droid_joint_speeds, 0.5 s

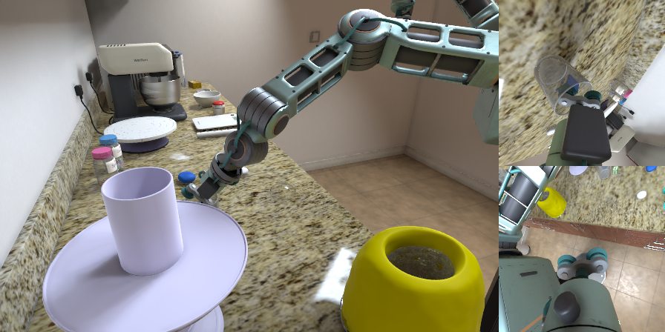R joints 140 37 81 121 37 -37 138, 378 -15 1336, 2 63 -77, 94 -28 -21, 40. L joints 102 1 -54 73 -42 17 113, 705 511 1000, 65 12 -75, 74 14 66, 0. Torso joints 768. Camera 313 994 1384, 41 -80 -44, -89 -45 -2

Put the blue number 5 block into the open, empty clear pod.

[0.00, 0.00, 0.00, 0.00, 0.00, 0.00, 0.00, 0.00, -0.01, 0.01, -0.01, -0.03, -0.02, -0.05, 0.01, 0.00, 0.000]
